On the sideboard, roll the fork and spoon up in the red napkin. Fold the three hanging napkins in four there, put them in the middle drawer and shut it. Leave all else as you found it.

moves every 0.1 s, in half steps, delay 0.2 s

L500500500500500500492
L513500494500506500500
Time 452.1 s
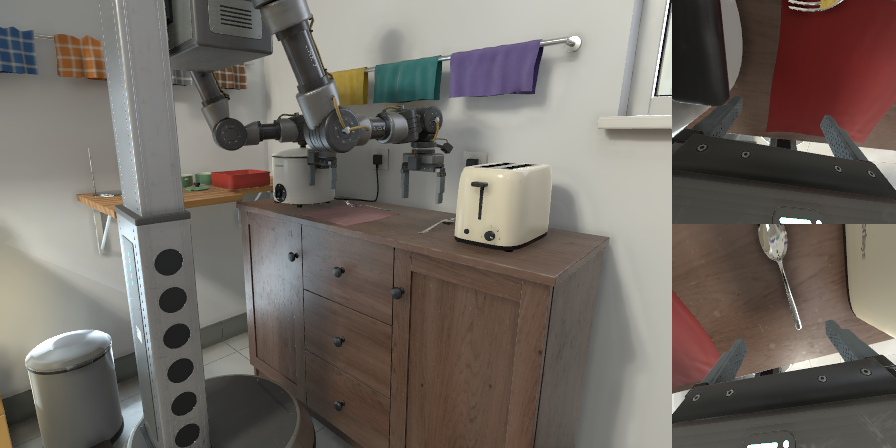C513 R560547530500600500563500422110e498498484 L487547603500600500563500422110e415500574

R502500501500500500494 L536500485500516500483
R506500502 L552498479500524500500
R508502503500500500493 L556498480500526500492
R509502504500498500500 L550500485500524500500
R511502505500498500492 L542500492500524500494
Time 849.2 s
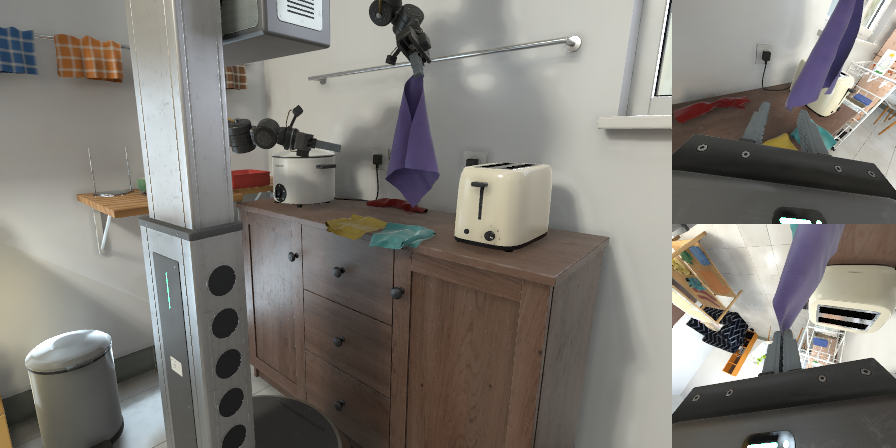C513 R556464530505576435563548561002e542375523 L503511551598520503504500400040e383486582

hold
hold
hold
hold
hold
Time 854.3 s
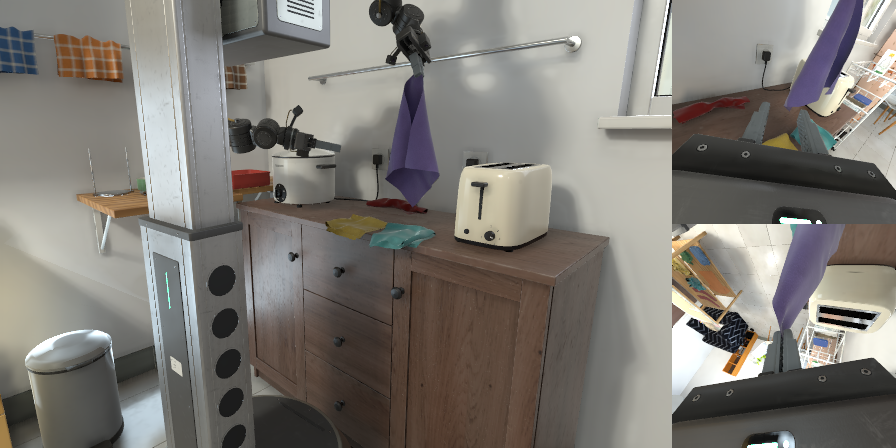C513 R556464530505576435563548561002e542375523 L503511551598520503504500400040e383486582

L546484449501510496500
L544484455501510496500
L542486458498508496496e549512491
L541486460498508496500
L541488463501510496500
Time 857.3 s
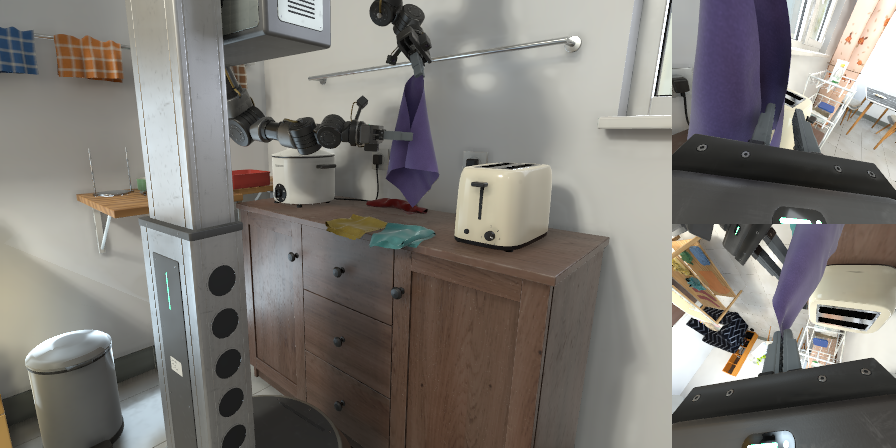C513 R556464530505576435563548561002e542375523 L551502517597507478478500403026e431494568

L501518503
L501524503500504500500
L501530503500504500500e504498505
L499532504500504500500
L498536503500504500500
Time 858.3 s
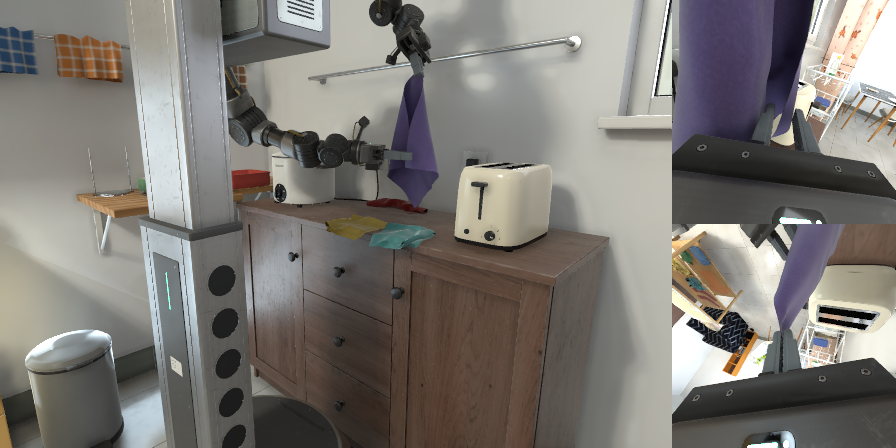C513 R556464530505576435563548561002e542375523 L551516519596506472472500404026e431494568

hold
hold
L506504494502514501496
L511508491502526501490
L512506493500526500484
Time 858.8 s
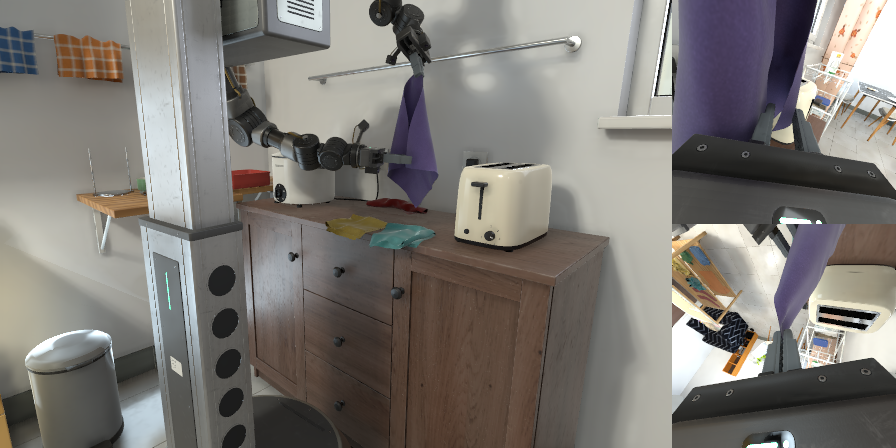C513 R556464530505576435563548561002e542375523 L551518519595506470470500405026e431494568

L507506493500522500500
hold
hold
hold
L500498500500500500495
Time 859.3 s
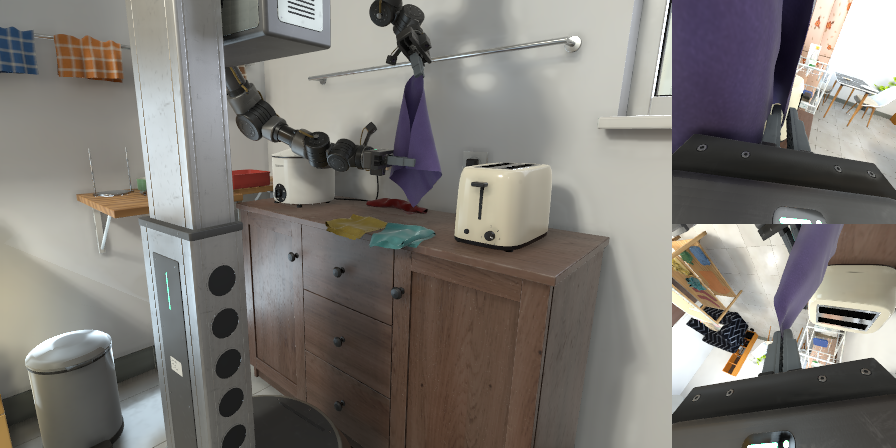C513 R556464530505576435563548561002e542375523 L553519518588507454454500411010e438489573

L500498500500500500495
hold
L500500500
hold
hold
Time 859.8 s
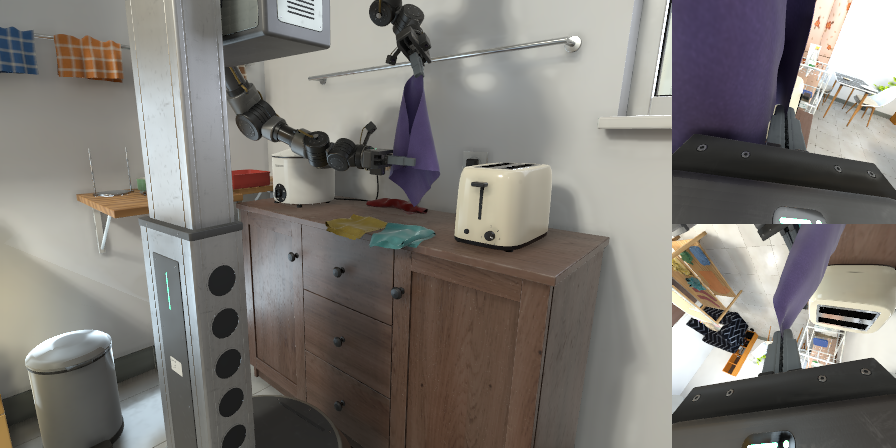C513 R556464530505576435563548561002e542375523 L553519518588507454454500411002e438489573

hold
L500500500
hold
hold
hold
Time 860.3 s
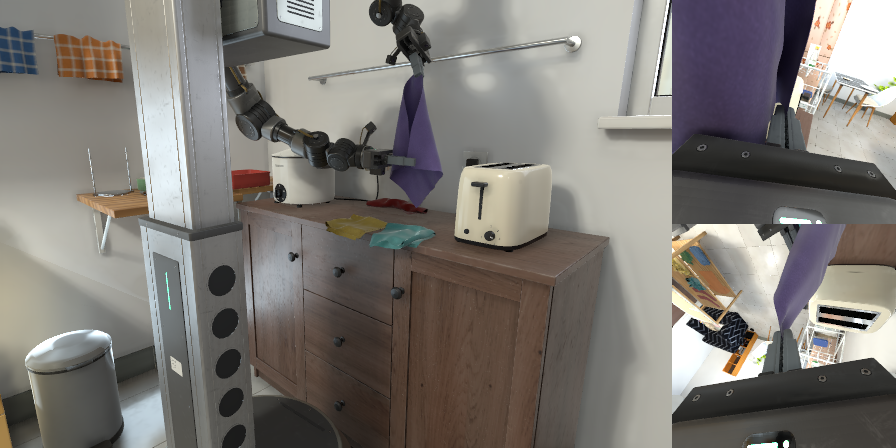C513 R556464530505576435563548561002e542375523 L553519518588507454454500411002e438489573

hold
hold
hold
hold
hold
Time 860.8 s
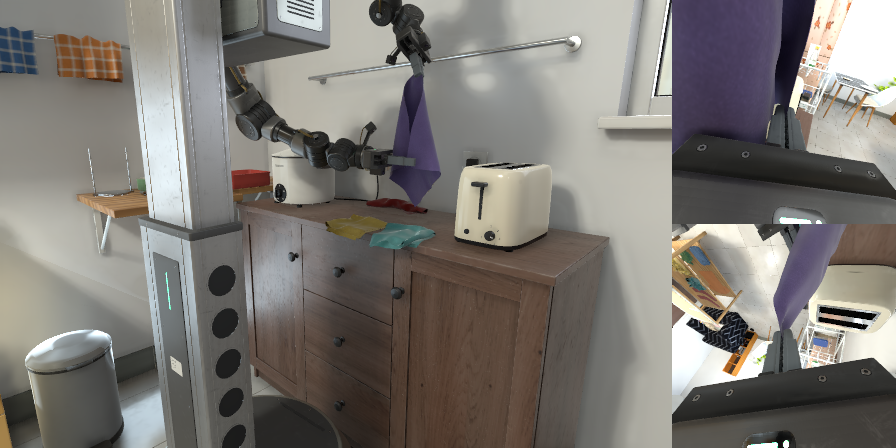C513 R556464530505576435563548561002e542375523 L553519518588507454454500411002e438489573

hold
hold
hold
hold
hold
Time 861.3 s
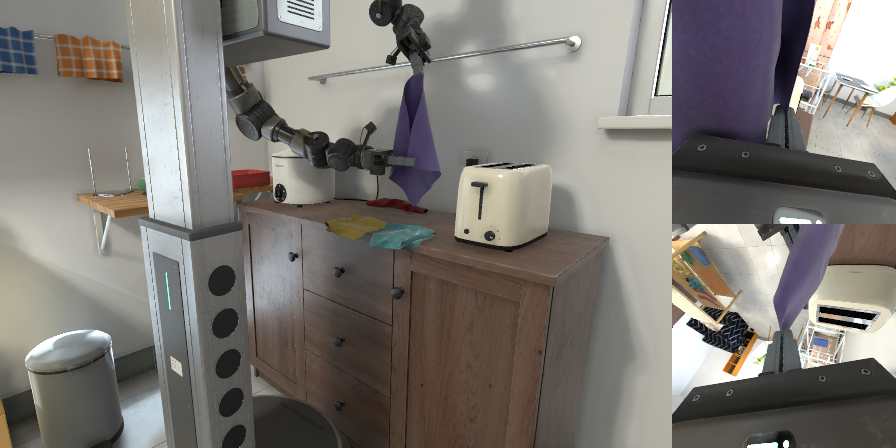C513 R556464530505576435563548561002e542375523 L553519518588507454454500411002e438489573

hold
hold
hold
hold
hold
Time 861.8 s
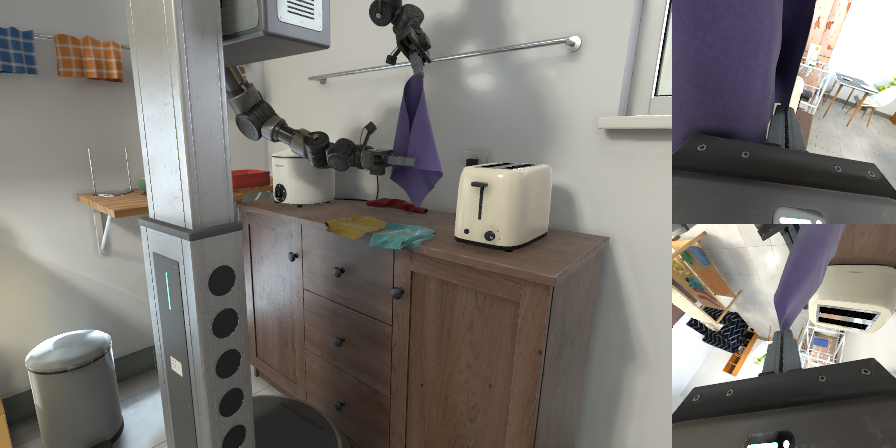C513 R556464530505576435563548561002e542375523 L553519518588507454454500411002e438489573

hold
hold
hold
hold
hold
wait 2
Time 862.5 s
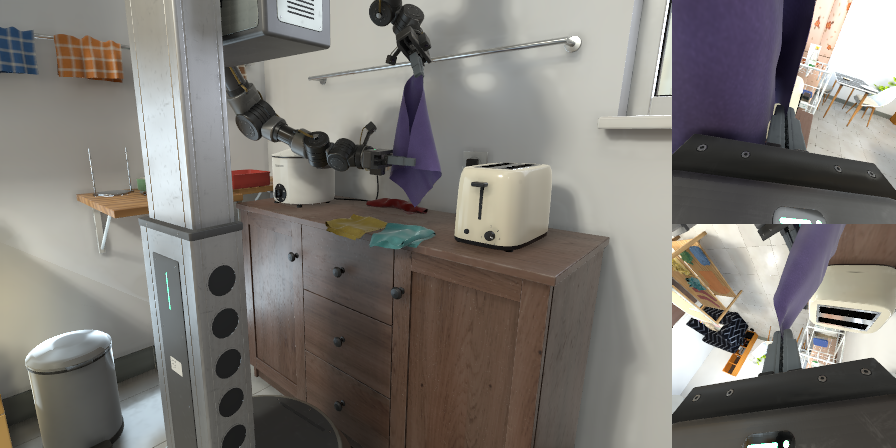C513 R556464530505576435563548561002e542375523 L553519518588507454454500411002e438489573

hold
hold
hold
hold
hold
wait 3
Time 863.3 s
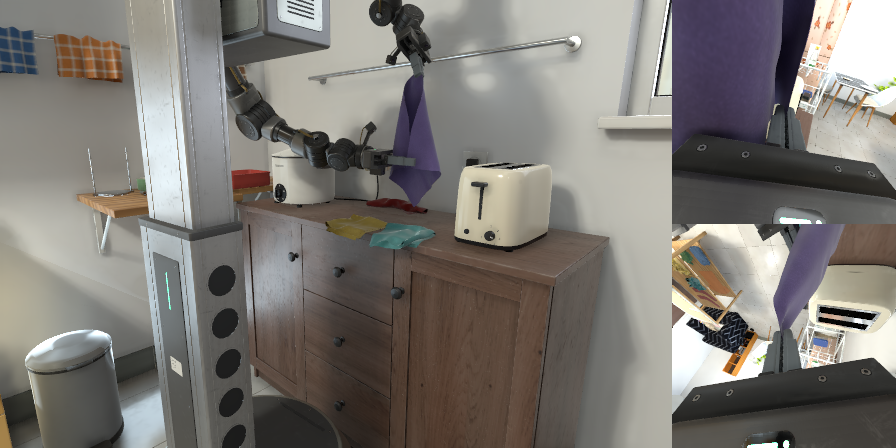C513 R556464530505576435563548561002e542375523 L553519518588507454454500411002e438489573

hold
hold
hold
hold
hold
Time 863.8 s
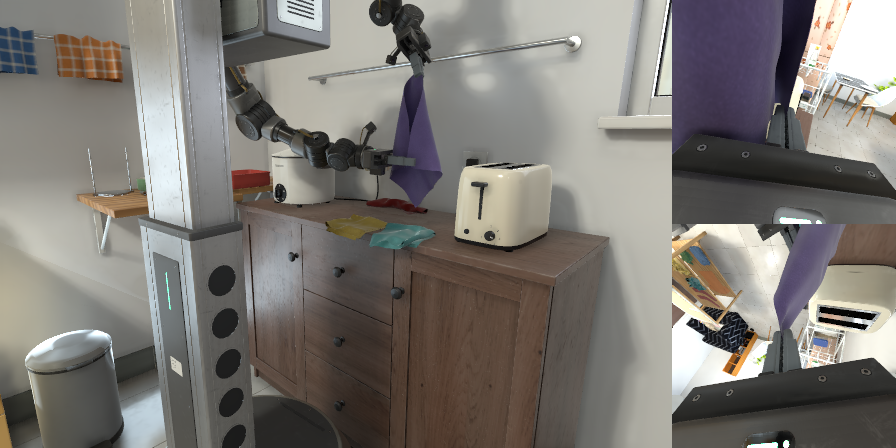C513 R556464530505576435563548561002e542375523 L553519518588507454454500411002e438489573

hold
hold
hold
hold
hold
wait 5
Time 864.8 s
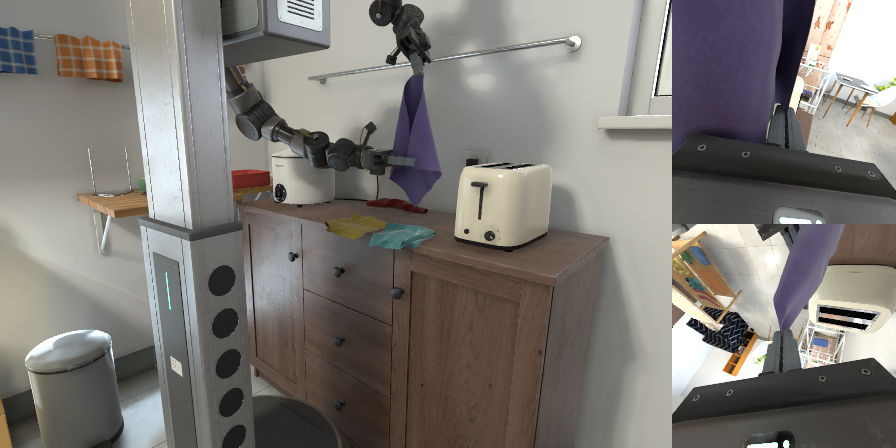C513 R556464530505576435563548561002e542375523 L553519518588507454454500411002e438489573

hold
R500500500504506501500 L492496504501502503500
R500498500508512498500e522482481 L485492512502502504500
R500498500511516498500 L484492513502502504500
R498498499512516496500 L482492512502504504500
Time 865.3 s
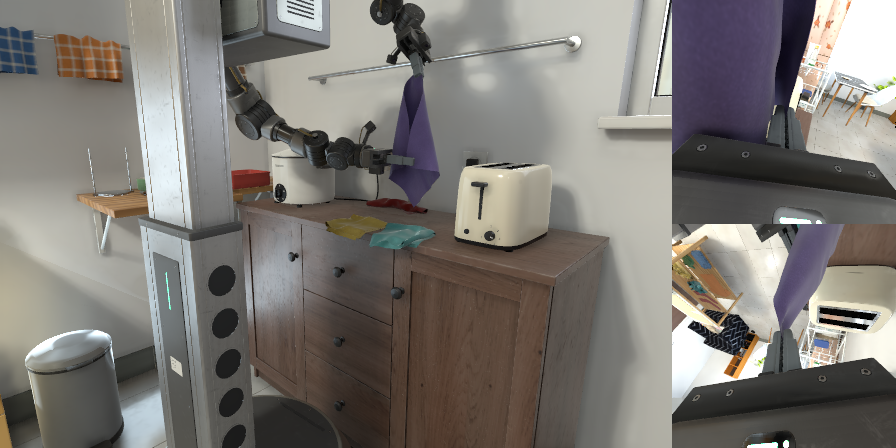C513 R556464530503577437565547560002e543374522 L552518518588508453453500412002e437489574

R498498499512516496500 L482492512504504505500
R500498500511516498500 L483492515504502505500
R499500502511518498500 L483490515501502506500
R499500502509516497500 L483490515501502506500e491484528
R499500502511516495500 L484490513502502504500
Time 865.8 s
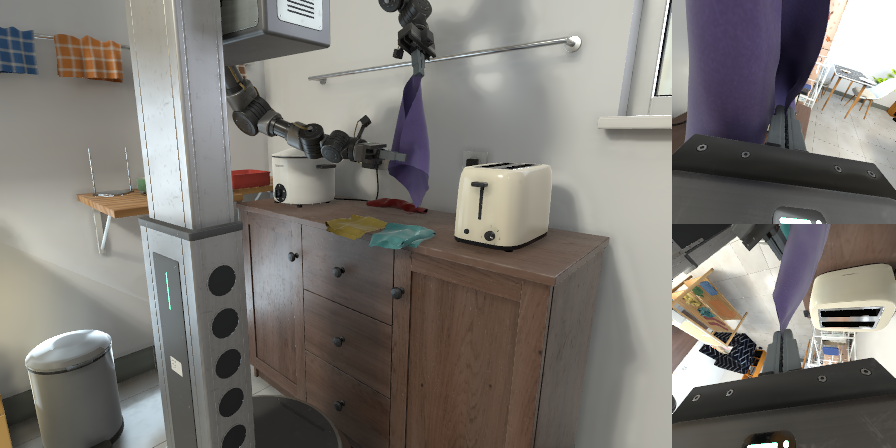C513 R556463530497584445575538554002e553371515 L547516522586513451451501413002e433486580

R497498501512516496500 L484490513504504505500
R497498501512516496500 L483490515
R499498502511516498500 L484490513502502504500
R499500502511516498500 L483490515504502505500
R497500501511516498500 L485490516504502505500
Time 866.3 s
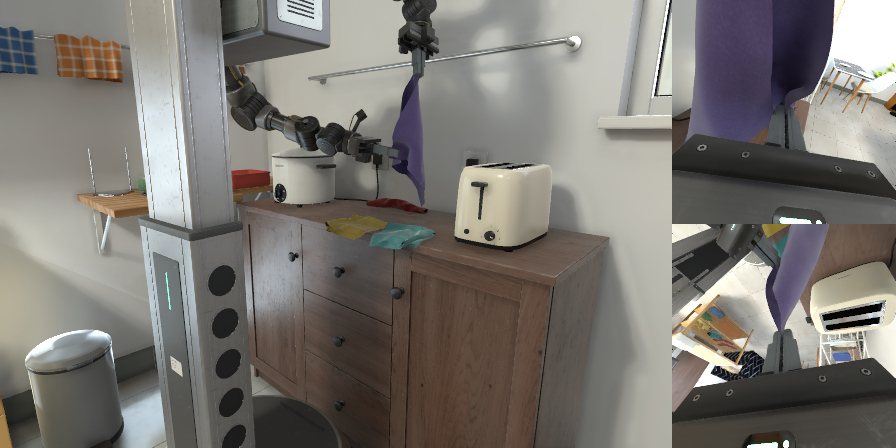C513 R555463530493589455584530546002e561369507 L543513526585518450449500414002e430482587

R496500502511516498500 L485490516502504504500
R498498503512516496500 L485488516502504504500
R499500502511516495500e520496473 L485488516502502504500
R497500501511516498500 L483490515504502505500
R496498502511516498500 L485490516504502505500
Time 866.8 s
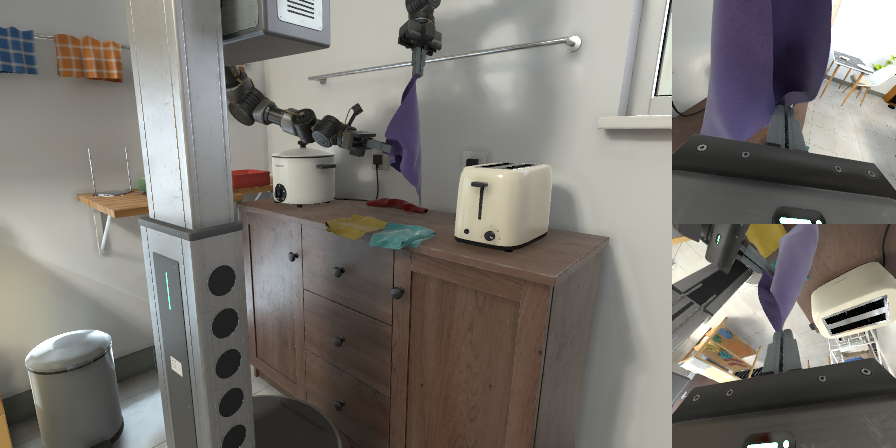C513 R555463531490593466591523536002e569370499 L539511531583523449447501415002e427477593

R498498503512516496500 L485488516502504504500
R499500502511518495500 L485488516501504506500
R496500502511516498500 L485488519503502507500
R496500502511516498500 L486488517502502504500
R498500503511516498500 L482488519504502505500e492474523
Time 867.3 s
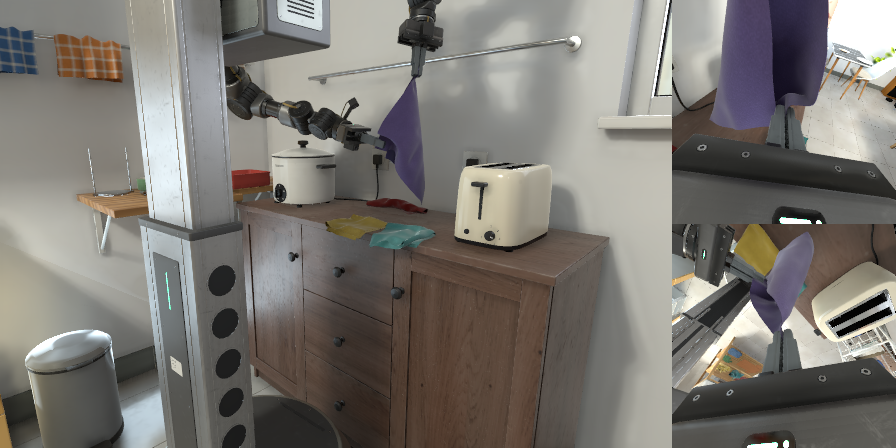C513 R554463532488597478596516522002e576370491 L534507535580529447445500416002e424471600

R495500504510520499500 L478482526508504506500e491462532
R494500506511520502500 L475478531514504507500
R497500505508514503500 L483484522
hold
hold
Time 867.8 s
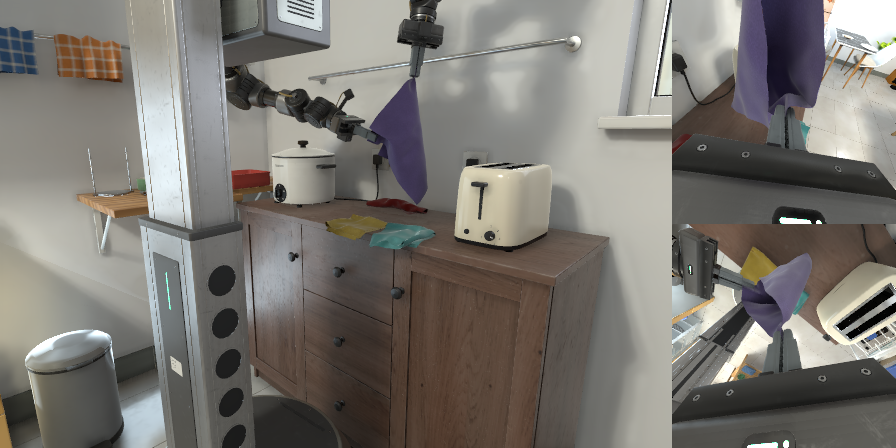C513 R553463533486598489599515508002e580372484 L529503542577537448443504418002e421463607

hold
hold
hold
R496500502503510502500 L488486518508502506500
R491500506508520506500 L477472535516504508500
